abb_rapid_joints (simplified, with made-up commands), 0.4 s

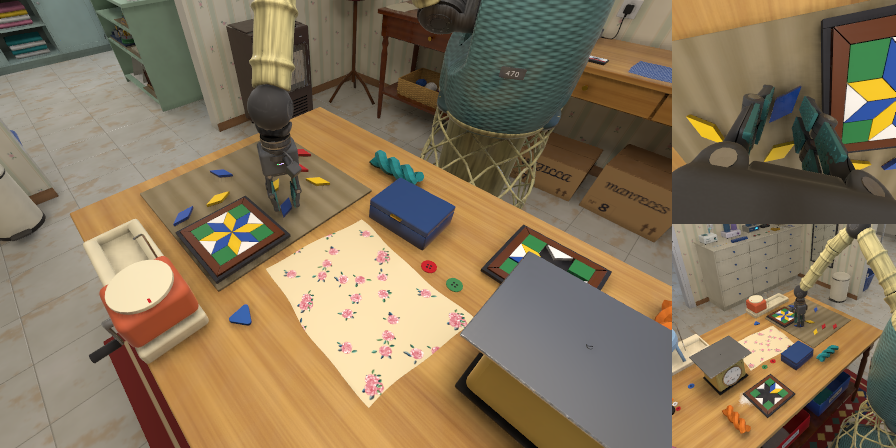R joints 139 28 -3 109 -37 -31 -29, 673 -430 47, 0 0 -100, 65 -76 0, 37. Torso joints 604. Base. Camera 1185 -66 577, -64 -29 -71, -40 92 -1
MoveAbsJ [138.8,27.6,-3.0,108.8,-37.1,-31.1,-28.9], v10, fine, tool0;
g_MoveTo 36.6;
Set_torso [604.1];
Set_base [0.0,0.0,0.0];

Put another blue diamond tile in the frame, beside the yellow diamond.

MoveAbsJ [137.3,27.4,-3.0,108.7,-37.3,-29.7,-28.7], v40, fine, tool0;
Set_base [0.2,0.0,0.0];
